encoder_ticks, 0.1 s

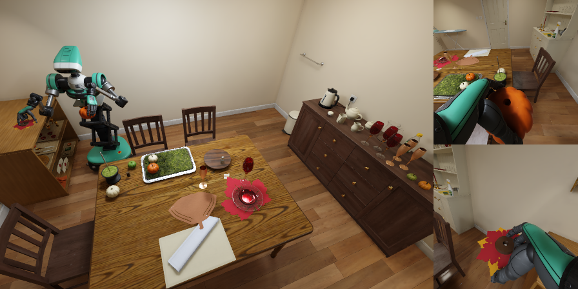R joints 53 13 -20 105 -13 -105 74, 611 -208 403, 54 13 -83, 49 -85 19, 60, tips 15 -5 124, 16 96 126, 6 45 63, -10 43 56, -22 42 51. L joints 54 43 -16 119 46 -102 75, 521 216 430, 27 -46 -84, -86 -51 1, 96, tips 15 19 120, 21 -108 123, 4 -108 125, -13 -105 122, -27 -100 105. Torso joints 295. Base. Camera 2086 1057 1414, -72 14 -68, 15 99 5
2650,2190,1817,3246,1901,854,2892,60,15,-5,124,16,96,126,6,45,63,-10,43,56,-22,42,51,2667,2534,1871,3403,2576,886,2906,96,15,19,120,21,-108,123,4,-108,125,-13,-105,122,-27,-100,105,295,0,0,2048

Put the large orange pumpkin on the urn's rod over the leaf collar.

2650,2190,1815,3249,1899,851,2892,46,15,4,125,15,87,127,6,45,63,-10,43,56,-22,42,51,2665,2537,1875,3406,2578,886,2906,96,13,8,122,20,-102,125,5,-101,126,-12,-100,123,-28,-101,104,295,7,-5,2056
